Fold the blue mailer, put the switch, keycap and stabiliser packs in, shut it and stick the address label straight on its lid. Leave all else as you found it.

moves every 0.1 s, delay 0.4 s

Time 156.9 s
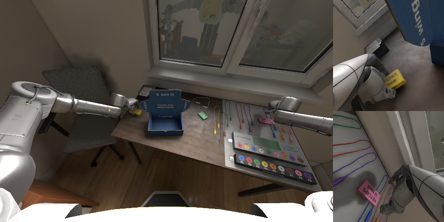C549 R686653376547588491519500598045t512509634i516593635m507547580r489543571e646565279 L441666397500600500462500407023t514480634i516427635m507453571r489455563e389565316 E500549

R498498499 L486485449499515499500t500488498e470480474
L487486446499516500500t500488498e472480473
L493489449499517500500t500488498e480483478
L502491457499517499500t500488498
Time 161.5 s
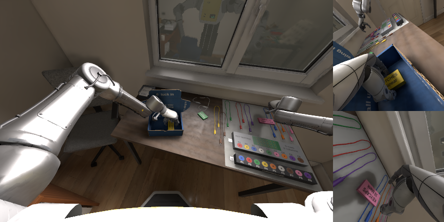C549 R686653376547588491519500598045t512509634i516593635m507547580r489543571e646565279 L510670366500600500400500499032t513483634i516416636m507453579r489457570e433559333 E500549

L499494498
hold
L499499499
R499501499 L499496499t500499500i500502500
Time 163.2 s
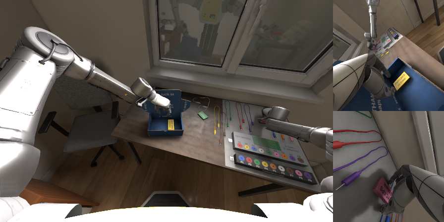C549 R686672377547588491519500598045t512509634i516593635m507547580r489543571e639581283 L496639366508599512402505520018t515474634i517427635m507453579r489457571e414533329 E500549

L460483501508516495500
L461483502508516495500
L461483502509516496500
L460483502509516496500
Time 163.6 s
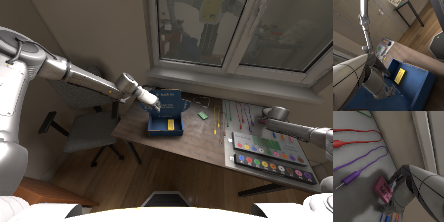C549 R686672377547588491519500598045t512509634i516593635m507547580r489543571e639581283 L480631368519595523410507543020t514475634i517424635m507453580r489457572e399531323 E500549

L460482502509516495500
L461482502509515495500
L463484502508514496500
L476490501505510498500
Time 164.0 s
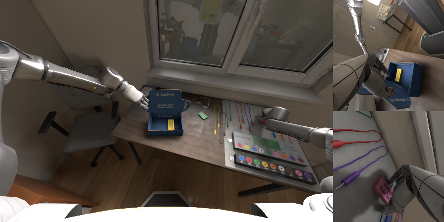C549 R687672377547588491519500598045t512509634i516592635m507547580r489543571e639581283 L465624369531590530423506563020t514475634i517424635m507453580r489457572e388530316 E500549

hold
R499499499
hold
hold
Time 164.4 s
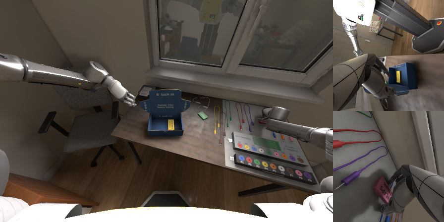C549 R687672377547588491519500598045t512509634i516592635m507547580r489543571e639581283 L451617370543584533437502578020t514475634i517424635m507453580r489457572e380530309 E500549

hold
R499498498 L499499499
hold
R500498498
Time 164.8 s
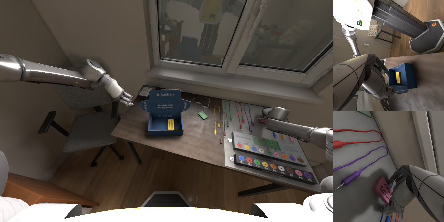C549 R686672377547588491518500598045t512509634i516592635m507547580r489543571e639581283 L447615370546583533442500581020t514475634i517424635m507453580r489457572e379530309 E500549

hold
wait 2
Rt500502500i500497500
Rt501504500i500495500
Ri500495500
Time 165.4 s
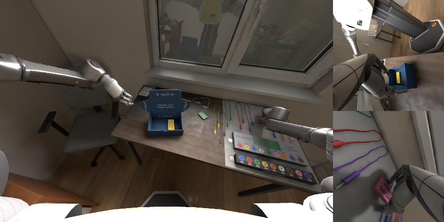C549 R687672377547588491519500598045t512509634i516592635m507547580r489543571e640581283 L447615370546583533442500581020t514475634i517424635m507453580r489457572e380530309 E500549

Rt501503500i500495500
Rt501503500i500495500
Ri500495500
Rt500503500i500495500
Ri500495500
Rt500503500i500495500
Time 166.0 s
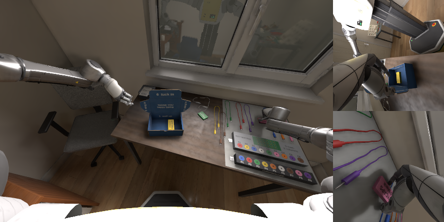C549 R687672377547588491519500598039t512512634i516587635m507547580r489543571e640581283 L447615370546583533442500581020t514475634i517424635m507453580r489457572e380530309 E500549

Rt501503500i500495500
Rt501504500i500495500
Rt501504500i500495500
Rt500500501i500499500
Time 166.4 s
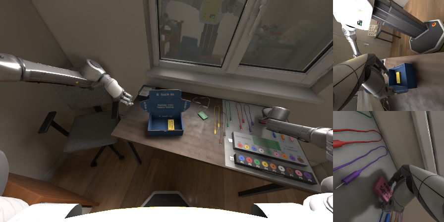C549 R687672377547588491519500598033t513515634i516581635m507547580r489543571e640581283 L447615370546583533442500581020t514475634i517424635m507453580r489457572e380530309 E500549

Rt500504500i500495499m500500499r500500499
Rt500509499i501491498m500500497r500500497
Rt501512498i502488497m500500496
Rt500511498r500500497
Rt501513498i501488497m500500497r500500497
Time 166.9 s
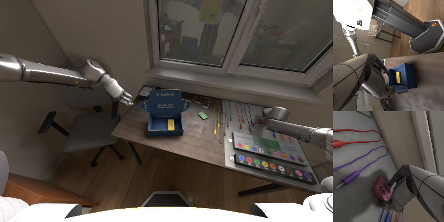C549 R687672377547588491518500598027t513518634i516576636m507547580r489543571e640581283 L447615370546583533442500581020t514475634i517424635m507453580r489457572e380530309 E500549

Rt501513498m500500497r500500497
Rt501513498m500500497r500500497
Rt501513498m500500497r500501497
R499494499t501513498m500500497r500501497
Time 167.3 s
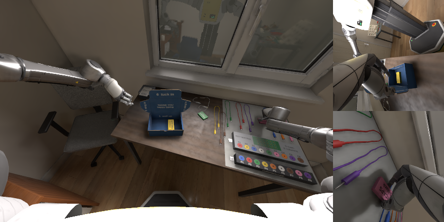C549 R687672377547588491519500598025t513519634i517574635m507547576r489543568e640581283 L447615370546583533442500581020t514475634i517424635m507453580r489457572e380530309 E500549

R499489499t501513498m500500497
R499480498t501513498m500500497r500501498
R498473498t501513498m500501498e508479500
R499474499t501512498m500501498r500501499e506479500
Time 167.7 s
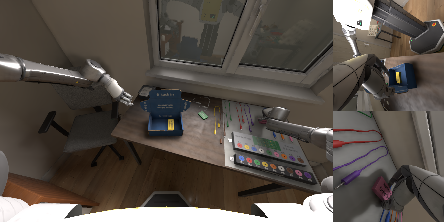C549 R687672377547588491519500598025t513520634i516574635m507547573r489543564e640581283 L447615370546583533442500581020t514475634i517424635m507453580r489457572e380530309 E500549

R499485499t501512498r500502499
Rt501513498
Rt500513498
Rt500512498
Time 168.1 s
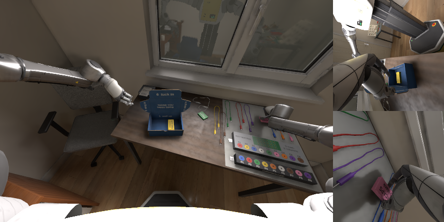C549 R687665376547588491518500598025t513520634i516574635m507548569r489545561e642575281 L447615370546583533442500581020t514475634i517424635m507453580r489457572e380530309 E500549

Rt500512498
R495496499500499500500t500513498
R480486498500495500500t500513498
R462476498500490500500t500513498
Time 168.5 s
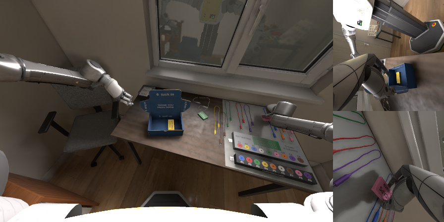C549 R687661376547588491519500598025t514520634i516574635m507548568r489547560e644572281 L447616370546583533442500581020t514475634i517424635m507453580r489457572e380530309 E500549

R453472496500488500500t500512498
R450474496500487500500t500512498
R449481494500487500500t500513498
R447487493500487501500t500513498e504488494
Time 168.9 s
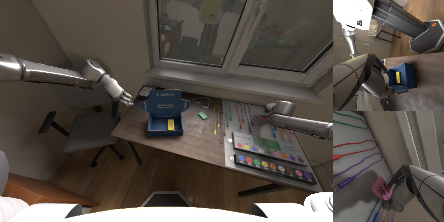C549 R681658376548588494514500599025t513520634i516574635m507548568r489547560e645570279 L447616370546583533442500581020t514475634i517424635m507453580r489457572e379530309 E500549

R445493492500486501500t500513498e502490497
R444495491499486501500t500513498
R444497490499485500500t500513498
R444497491500485500500t500513498
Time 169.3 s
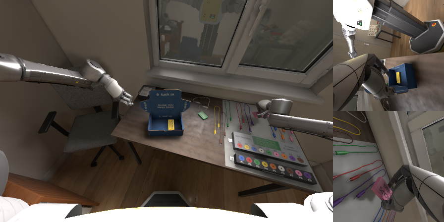C549 R661649375549587503495499600025t513520634i516574635m507548568r489547560e649561273 L447615370546583533442500581020t514475634i517424635m507453580r489457572e380530309 E500549

R445497491500486501500t500513498
R444497491500486501500t500513498
R445497491500485501500t500513498
R445497491500485500500t500513498i502488498e495503512
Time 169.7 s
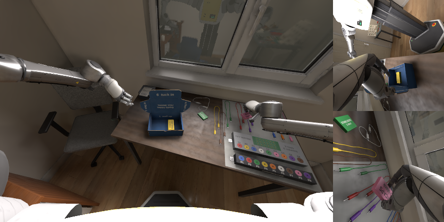C549 R638648372547587512475500597025t513520634i516574635m507548568r489547560e650558271 L447616370546583533442500581020t514475634i517424635m507453580r489457572e380530309 E500549

R445496491500486500500t500513498e494503514
R445496491499486501500t500513498
R446497491499486501500t499513498
R446497491500486500500t500513498
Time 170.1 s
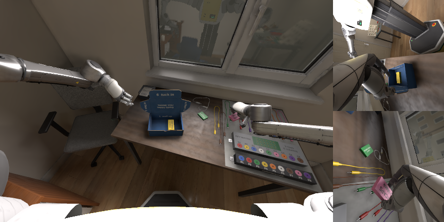C549 R615647369543588522455499589025t513520634i516574635m507548568r489547560e650560272 L447616370546583533442500581020t514475634i517424635m507453580r489457572e380530309 E500549

R446496491500486500500t500513498
R445496491500485501500t500513498
R446497493500485501500t500513498e486508523
R446498494500486500500t500513498e483508527
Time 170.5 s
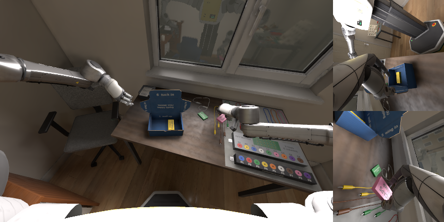C549 R595646367538588529440500580025t514520634i517574636m507548568r489547560e648562277 L447616370546583533442500581020t514475634i517424635m507453580r489457572e380530309 E500549

R446498496500486500500t500513498e480508529
R446499498499486500500t500513498
R446499499499486501500t500513498
R446499499500486501500t500513498
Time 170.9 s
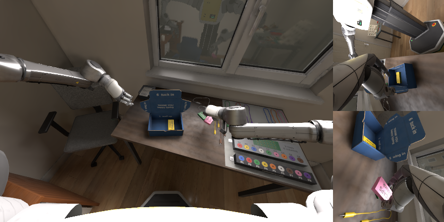C549 R572645364531588537424500566025t514520634i517574636m507548568r489547560e643566285 L447616370546583533442500581020t514475634i517424635m507453580r489457572e380530309 E500549

R446499499500485501500t500513498
R446498500500485500500t500513498e469504531
R446498500500486500500t500513498e467501531
R446499499500486501500t500513498e465500530
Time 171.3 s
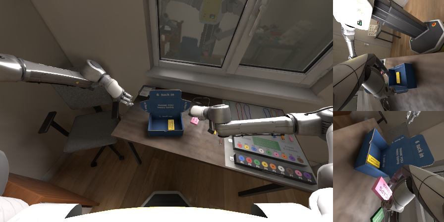C549 R545645363522588542412500547025t514520634i517574636m507548568r489547560e634570296 L447616370546583533442500581020t514475634i517424635m507453580r489457572e380530309 E500549

R446499499500486501500t500513498
R447499500500486500500t500513498
R447499500500486500500t500513498
R451502499500486501500t500513498
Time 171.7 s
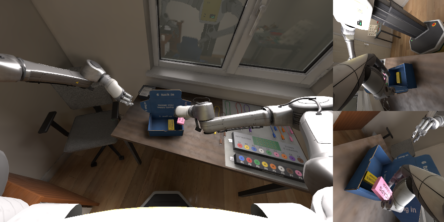C549 R522645363513588546404500527025t514520634i517574636m507548568r489547560e622572309 L447616370546583533442500581020t514475634i517424635m507453580r489457572e380530309 E500549

R463510499500490501500t500513498
R477521499500494501500t500513498
R490532499500497501500t500513498
R498537499t500513498
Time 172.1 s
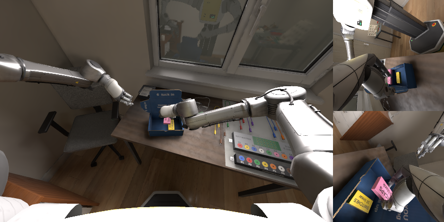C549 R499645364504588548400501507025t514520634i517574636m507548568r489547560e606571320 L447616370546583533442500581020t514475634i517424635m507453580r489457572e380530309 E500549

R502537499t500513498e493528492
R502534498t500513498
R501528498t500513498
R501520499t500513498
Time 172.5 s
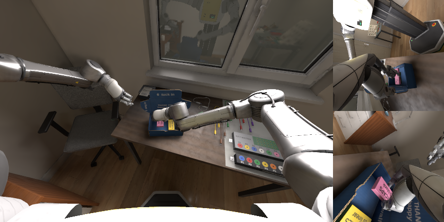C549 R490653364499588548400500499025t514520634i517574636m507548568r489547560e596577323 L448616370546583533442500581020t514475634i517424635m507453580r489457572e380530309 E500549

R501509499t500513498
R501503499t500513498
Rt500513498
Rt500513498
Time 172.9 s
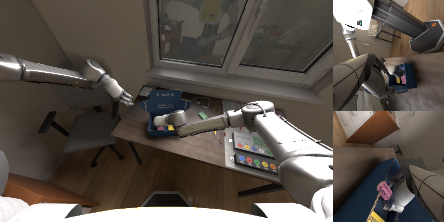C549 R490669364499588548400500499025t514520634i517574636m507548568r489547560e593588319 L447616370546583533442500581020t514475634i517424635m507453580r489457572e380530309 E500549

Rt500513498
Rt500513498
R502499499t500513498
R503499500t500513498
Rt500513498
Rt500513498
Rt500513498
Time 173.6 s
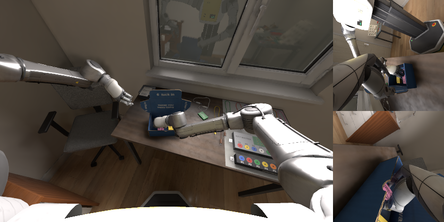C549 R490671364499588548400499499025t514520634i517574636m507548568r489547560e593591318 L447616370546583533442500581020t514475634i517424635m507453580r489457572e380530309 E500549

Rt500513498
Rt500506499i500494499
Rt500499500i500499500
Ri500501500
hold
Rt500500499i500501500
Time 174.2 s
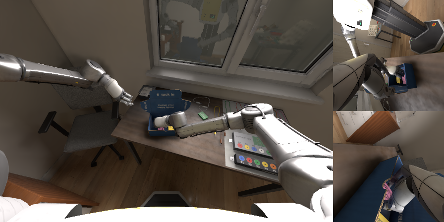C549 R491671364499588548400499499025t513520634i517574636m507548568r489547560e593591318 L447616370546583533442500581020t514475634i517424635m507453580r489457572e380530309 E500549

Rt500499500i500501500
Rt499495500i500505500m500500501
Rt499495500i500509499m500499506r500498505
Rt500497500m500498508r500497507
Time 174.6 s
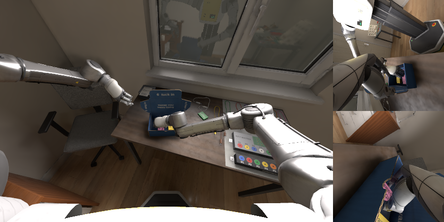C549 R491671364499588548400499499028t513518634i517576636m507548568r489547560e593591318 L447616370546583533442500581020t514475634i517424635m507453580r489457572e380530309 E500549

Rt500501500i500504500m500498508r500497507
Rm500500506r500499506
Rt501503500m500501504
R501497499r500500503
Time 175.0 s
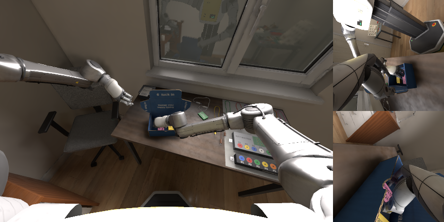C549 R491671364499588548400499499036t512513634i517583635m507548571r489545563e593591318 L447616370546583533442500581020t514475634i517424635m507453580r489457572e380530309 E500549

R501493499
R501487499m500500501
R501480499
R501480498
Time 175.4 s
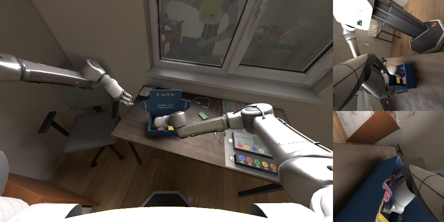C549 R491671364499588548400499499034t513515634i517585636m507547579r489544570e593591318 L447616370546583533442500581020t514475634i517424635m507453580r489457572e380530309 E500549

hold
R501497499
hold
hold
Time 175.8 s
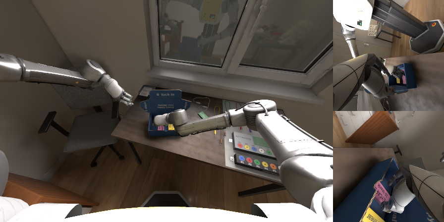C549 R491664364499588548400499499033t513516634i517585636m507547580r489543571e594587320 L447616370546583533442500581020t514475634i517424635m507453580r489457572e380530309 E500549

R500482499t499496500i499504500
R501465499t499493500i500508500
R505458499500501500500t499492500
R512465499498503500500t499495500
R529477501496509502500
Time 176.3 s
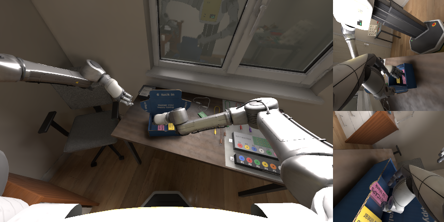C549 R491663364499588548400499499033t513516634i517585636m507547580r489543571e595585321 L447616370546583533442500581020t514475634i517424635m507453580r489457572e380530309 E500549

R547489503494514504500i500501500
R557496503493516504500e541494478
R558498503492517504500e539492477
R557498503492517504500e536492476
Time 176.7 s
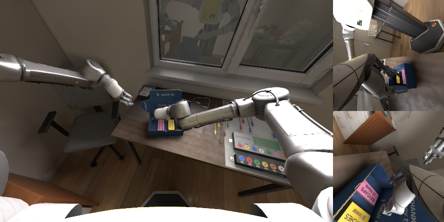C549 R493649364500588547400499500045t512509634i516593636m507547580r489543571e599574323 L448616370546583533442500581020t514475634i517424635m507453580r489457572e380530309 E500549

R556498503492517504500e535492474
R556498504492517504500e532491474
R557498504493517504500e529488475
R557498503493517504500
